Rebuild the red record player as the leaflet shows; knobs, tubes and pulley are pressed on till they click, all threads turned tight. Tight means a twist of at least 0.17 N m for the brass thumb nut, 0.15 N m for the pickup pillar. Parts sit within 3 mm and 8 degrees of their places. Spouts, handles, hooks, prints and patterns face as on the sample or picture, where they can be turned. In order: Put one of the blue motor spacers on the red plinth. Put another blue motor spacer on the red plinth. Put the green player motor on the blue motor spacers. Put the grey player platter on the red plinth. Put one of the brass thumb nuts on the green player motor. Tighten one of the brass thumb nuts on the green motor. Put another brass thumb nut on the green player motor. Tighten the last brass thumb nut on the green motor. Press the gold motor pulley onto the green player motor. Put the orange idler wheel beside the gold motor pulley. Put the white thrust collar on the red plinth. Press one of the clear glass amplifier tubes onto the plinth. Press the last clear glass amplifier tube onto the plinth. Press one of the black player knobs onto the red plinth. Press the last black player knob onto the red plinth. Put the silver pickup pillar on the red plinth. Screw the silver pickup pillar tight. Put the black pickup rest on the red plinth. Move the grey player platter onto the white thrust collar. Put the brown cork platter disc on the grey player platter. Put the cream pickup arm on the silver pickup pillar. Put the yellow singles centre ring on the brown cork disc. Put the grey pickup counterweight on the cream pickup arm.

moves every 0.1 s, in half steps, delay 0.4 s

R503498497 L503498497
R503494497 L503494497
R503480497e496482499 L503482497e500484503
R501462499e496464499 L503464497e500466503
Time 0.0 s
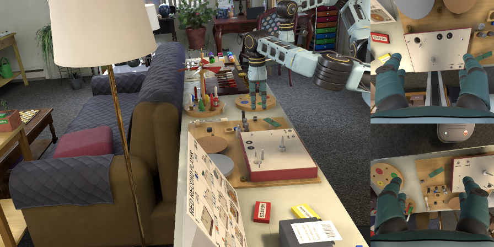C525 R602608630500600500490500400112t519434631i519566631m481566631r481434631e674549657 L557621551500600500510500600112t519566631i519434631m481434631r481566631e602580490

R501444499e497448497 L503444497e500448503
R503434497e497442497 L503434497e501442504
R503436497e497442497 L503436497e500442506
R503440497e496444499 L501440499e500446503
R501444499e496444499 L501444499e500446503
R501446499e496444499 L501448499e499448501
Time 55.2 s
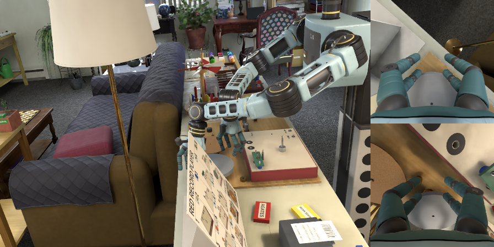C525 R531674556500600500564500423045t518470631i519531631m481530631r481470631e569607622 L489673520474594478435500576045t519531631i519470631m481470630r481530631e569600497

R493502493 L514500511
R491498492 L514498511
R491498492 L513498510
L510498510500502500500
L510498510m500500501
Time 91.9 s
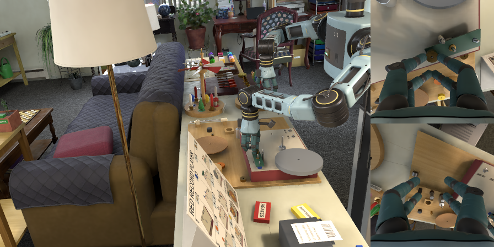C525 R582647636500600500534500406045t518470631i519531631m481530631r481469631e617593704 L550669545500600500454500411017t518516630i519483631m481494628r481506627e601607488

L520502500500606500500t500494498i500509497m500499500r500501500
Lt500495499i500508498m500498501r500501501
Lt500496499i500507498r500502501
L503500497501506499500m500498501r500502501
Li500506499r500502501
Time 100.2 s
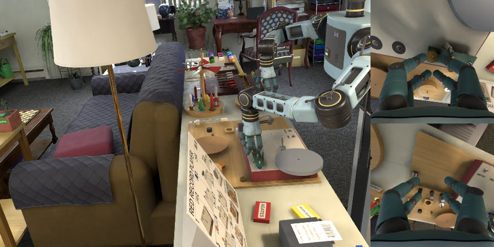C525 R582647636500600500534500406045t518470631i519531631m481530631r481469631e617593704 L549669542500600500514500401019t518517630i519482631m481493627r481507627e602608487

L523500511500654500500t500490496i500515494m500506497r500494497
L524498507500654500500t500489496i500517494m500507497r500493497
L526500502500646500500i500517493
L520498500500604500500t500488496i500519493m500508497r500492497
L511498497500558500500
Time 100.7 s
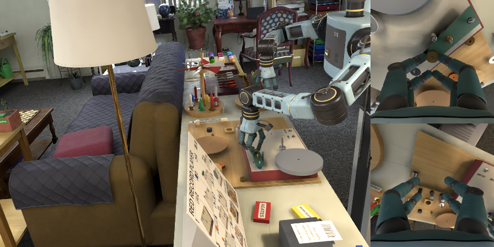C525 R582647636500600500534500406045t518470631i519531631m481530631r481469631e617593704 L551670546500600500421500438019t518517630i519483630m481493627r481507627e600605488

L506498497500522500500
hold
hold
hold
L501496499t500494498i500509497m500504498r500496498
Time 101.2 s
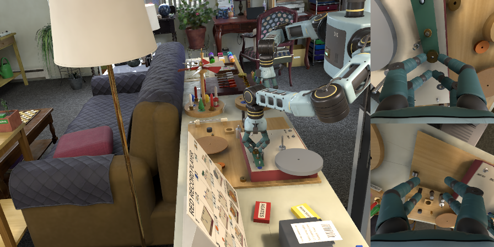C525 R582647636500600500534500406045t518470631i519531631m481530631r481469631e617593704 L555670547500600500402500518018t518517630i519483630m481494627r481506627e600603486

L500494500500492500500t500501500i500501500m500500499r500500499
L494494500500452500500t500502500i500498500m500498500r500502500
L487496499500406500500t500504500i500496500m500496500r500504500
L482498496500370500500t500503500
L479500493500354500500t500501500i500499500m500493501r500507501e499512510
L480500489500348500500i500499500m500491502r500509502e499510507
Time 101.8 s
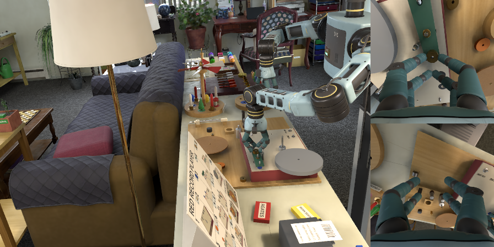C525 R582647636500600500534500406045t518470631i519531631m481530631r481469631e617593704 L555669547500600500403500522019t518518630i519482631m481494628r481507628e600603486

L484500485500346500500t500500501m500491503r500509503
L488500480500346500500m500493502r500507502
L491498478499348501500t501496501i500505500m500501502r500499502
L495500476499348501500t501495500i500505500
L501500476500356500500
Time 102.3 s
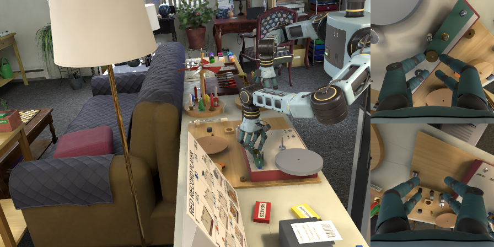C525 R582647636500600500534500406045t518470631i519531631m481530631r481469631e617593704 L551669546500600500423500436026t518521630i519479631m481485629r481515629e600605488

L502502483500394500500t500497499i500504499m500503499r500497499
L503504491500448500500t500493497i500511496m500509496r500491496
L501504504500524500500t500489495i500517493m500515493r500485493
L500502514500588500500t500490496i500516494m500512495r500488495
L502500521500630500500t500490496i500517493m500508496r500492496
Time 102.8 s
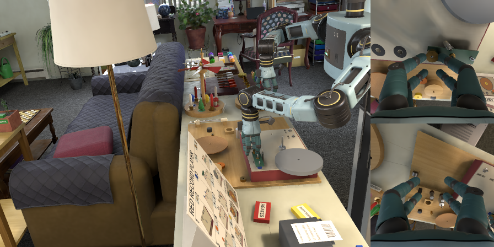C525 R582647636500600500534500406045t518470631i519531631m481530631r481469631e617593704 L549669542500600500508500400020t519518631i519481631m481484631r481516631e602608487

L508500524500648500500
L512500522501652501500
L517500519501652501500
L520500517500652500500
L523500511500654500500t500489496i500517493m500506497r500494497
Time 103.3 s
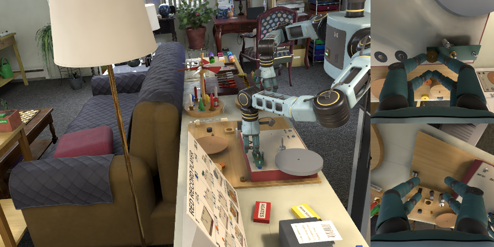C525 R582647636500600500534500406045t518470631i519531631m481530631r481469631e617593704 L549669543500600500484500401017t519516630i519483630m481494627r481506627e602608487

L526500508500654500500
L526500502500646500500e498478490
L518500498500604500500
L511500497500558500500
hold
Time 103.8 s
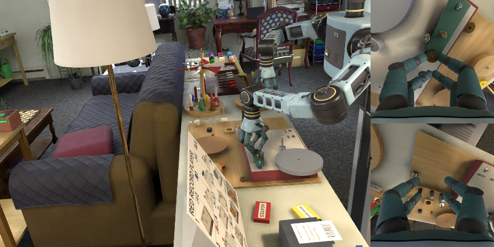C525 R582647636500600500534500406045t518470631i519531631m481530631r481469631e617593704 L552669547500600500410500456017t519516630i519483630m481494627r481506627e600605488

hold
hold
hold
L501498499t500495498i500509497m500503499r500497499
L501496499500492500500t500499500i500499500m500499500r500499500
